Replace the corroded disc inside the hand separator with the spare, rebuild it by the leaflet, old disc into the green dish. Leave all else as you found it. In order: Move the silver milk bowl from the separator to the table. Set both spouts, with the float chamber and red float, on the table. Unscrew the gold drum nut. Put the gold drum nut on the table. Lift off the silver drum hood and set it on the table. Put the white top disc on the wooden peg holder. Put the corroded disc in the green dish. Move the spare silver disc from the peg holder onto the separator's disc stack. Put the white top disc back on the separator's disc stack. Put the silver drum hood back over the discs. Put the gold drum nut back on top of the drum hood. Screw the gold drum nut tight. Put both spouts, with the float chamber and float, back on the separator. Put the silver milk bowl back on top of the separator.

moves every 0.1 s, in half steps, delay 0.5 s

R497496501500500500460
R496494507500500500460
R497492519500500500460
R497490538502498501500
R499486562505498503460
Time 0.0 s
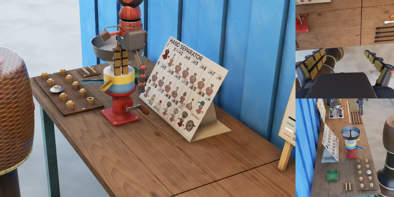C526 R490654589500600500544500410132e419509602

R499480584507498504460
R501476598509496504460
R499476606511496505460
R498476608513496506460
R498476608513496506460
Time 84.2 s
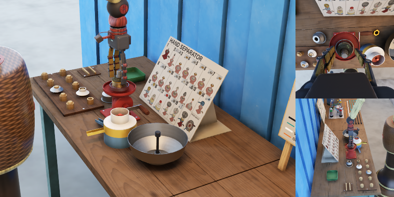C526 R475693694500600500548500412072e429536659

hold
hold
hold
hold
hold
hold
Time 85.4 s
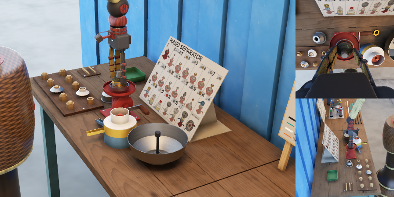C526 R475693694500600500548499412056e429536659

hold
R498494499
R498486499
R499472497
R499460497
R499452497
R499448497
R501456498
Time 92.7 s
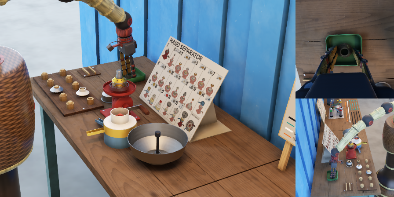C526 R483732788510598514548507413065e425609703

R499482497
R498466495
R495442496
R489430490
R475434483499500502500
R454452471498500504504
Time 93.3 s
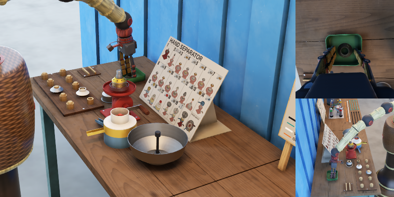C526 R483731788510598514548507413067e425608702

R428476456496500503500
R410488447494500504500
R399496439494500504500
R399496439493500505500
R398498436493500505500
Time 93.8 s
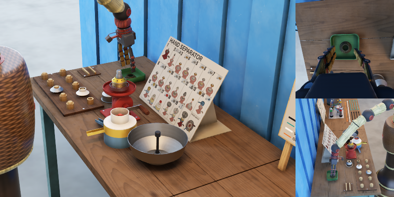C526 R478718785510598514548508413067e423589702

R399498439493500505500
R399498439493500505500
R399496439493500505500
R399496439492500507500
R397498438492500507500
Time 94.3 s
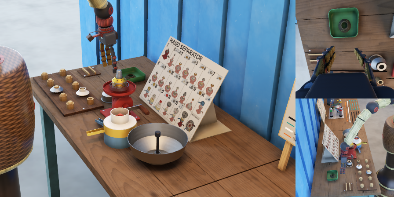C526 R453717771507599510548505412071e413571700

R399498439491500505500
R400498440491500505500
R407500445
R419502451496500505500
R443502463
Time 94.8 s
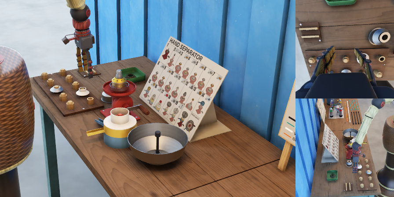C526 R430717758503600505548503412071e402560699

R465500476
R485498490
hold
R499496497
hold
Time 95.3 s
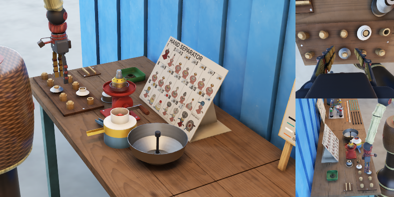C526 R405718744501600500548500412071e391555698

R499498497
R499510497
R496522498
R496534498
R498538499
